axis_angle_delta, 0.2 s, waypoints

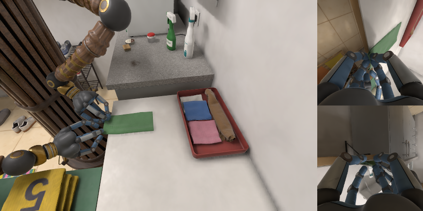R 398 -193 827, 32 84 -44, -50 55 67, 35, tips 0 -27 179, 27 0 179, 0 27 179, -27 0 179. L 399 -109 834, 75 -5 -66, 41 82 40, 2, tips 0 11 177, 13 -3 177, 2 -11 175, -11 2 176. Base. Camera 834 -444 1419, -26 62 -74, 94 33 -5

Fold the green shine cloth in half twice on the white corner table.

right position: 0.2 0.2 0.0; rotation: -0.20 0.41 0.89 4.5; gripper: 3.6; thumb: 0.0 0.0 -0.1; index: 0.1 0.0 0.0; middle: 0.0 0.0 -0.1; ring: 0.0 0.0 0.0
left position: 0.1 0.0 0.0; rotation: -0.59 0.81 0.07 0.1; gripper: 0.0; thumb: 0.0 -1.6 -1.0; index: -2.5 0.3 -1.6; middle: -0.1 2.2 -1.5; ring: 2.2 -0.1 -1.5
base: 0.0 0.0 0.0
